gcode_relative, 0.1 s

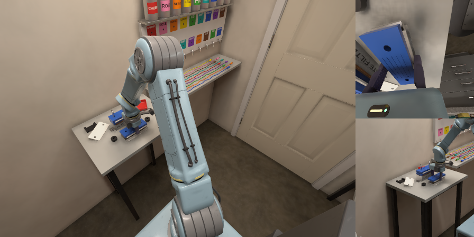R 522 -98 35, 0 0 -100, -100 0 0, 57. Base. Camera -1 127 635, 52 -50 -69, -70 -72 0

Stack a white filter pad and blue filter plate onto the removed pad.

G91 G1 X-0.4 Y0.0 Z-3.4 A0.0 B0.0 C0.0 S53.3
